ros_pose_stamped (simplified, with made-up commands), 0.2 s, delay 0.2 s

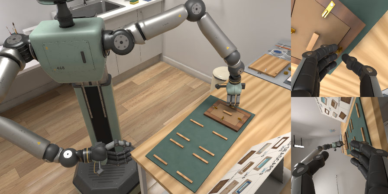R 436 237 139, -17 98 -10, 0 -11 -99, 49, tips 0 -34 145, 23 33 147, 0 33 147, -23 33 147. L 84 809 59, -4 11 -99, -96 27 6, 9, tips 0 14 145, 23 -13 147, 0 -13 146, -23 -13 147. Base. Camera 1032 339 904, -78 -1 -63, 3 100 -6
right_pose: {position: {x: 0.4363, y: 0.2368, z: 0.1391}, orientation: {x: -0.741, y: -0.056, z: 0.064, w: 0.666}}
right_gripper: {position: 0.0495}
right_thumb: {thumb_x: 0.0000, thumb_y: -0.0341, thumb_z: 0.1450}
right_index: {index_x: 0.0230, index_y: 0.0329, index_z: 0.1471}
right_middle: {middle_x: 0.0000, middle_y: 0.0331, middle_z: 0.1470}
right_ring: {ring_x: -0.0230, ring_y: 0.0331, ring_z: 0.1469}
left_pose: {position: {x: 0.0843, y: 0.8085, z: 0.0585}, orientation: {x: -0.602, y: 0.796, z: 0.056, w: 0.020}}
left_gripper: {position: 0.0089}
left_thumb: {thumb_x: 0.0000, thumb_y: 0.0140, thumb_z: 0.1445}
left_index: {index_x: 0.0230, index_y: -0.0132, index_z: 0.1468}
left_middle: {middle_x: 0.0000, middle_y: -0.0127, middle_z: 0.1463}
left_ring: {ring_x: -0.0230, ring_y: -0.0127, ring_z: 0.1470}
base: {forward: 0.0000, left: 0.0000, turn_left: 0.000}

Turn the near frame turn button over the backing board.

right_pose: {position: {x: 0.4363, y: 0.2369, z: 0.1391}, orientation: {x: -0.741, y: -0.056, z: 0.064, w: 0.666}}
right_gripper: {position: 0.0497}
right_thumb: {thumb_x: 0.0000, thumb_y: -0.0343, thumb_z: 0.1449}
right_index: {index_x: 0.0230, index_y: 0.0330, index_z: 0.1471}
right_middle: {middle_x: 0.0000, middle_y: 0.0332, middle_z: 0.1470}
right_ring: {ring_x: -0.0230, ring_y: 0.0333, ring_z: 0.1468}
left_pose: {position: {x: 0.0846, y: 0.8094, z: 0.0345}, orientation: {x: -0.685, y: 0.726, z: 0.055, w: 0.017}}
left_gripper: {position: 0.0091}
left_thumb: {thumb_x: 0.0000, thumb_y: 0.0143, thumb_z: 0.1446}
left_index: {index_x: 0.0230, index_y: -0.0137, index_z: 0.1469}
left_middle: {middle_x: 0.0000, middle_y: -0.0122, middle_z: 0.1464}
left_ring: {ring_x: -0.0230, ring_y: -0.0126, ring_z: 0.1470}
base: {forward: -0.0001, left: 0.0001, turn_left: 0.000}
